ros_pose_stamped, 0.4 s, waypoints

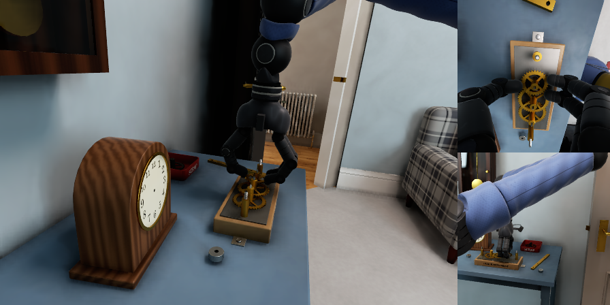R 608 -143 55, 2 -2 -100, -98 -18 -2, 39, tips 0 -31 159, 15 31 160, -15 30 160. Base. Camera 443 401 299, 38 -87 -32, -91 -42 7
pose: {position: {x: 0.6083, y: -0.1430, z: 0.0551}, orientation: {x: -0.769, y: 0.639, z: -0.015, w: 0.001}}
gripper: {position: 0.0392}
thumb: {thumb_x: 0.0000, thumb_y: -0.0312, thumb_z: 0.1590}
index: {index_x: 0.0152, index_y: 0.0311, index_z: 0.1599}
middle: {middle_x: -0.0152, middle_y: 0.0300, middle_z: 0.1597}
base: {forward: 0.0000, left: 0.0000, turn_left: 0.000}

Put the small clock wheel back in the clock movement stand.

gripper: {position: 0.0401}
thumb: {thumb_x: 0.0000, thumb_y: -0.0331, thumb_z: 0.1590}
index: {index_x: 0.0152, index_y: 0.0322, index_z: 0.1600}
middle: {middle_x: -0.0152, middle_y: 0.0311, middle_z: 0.1597}
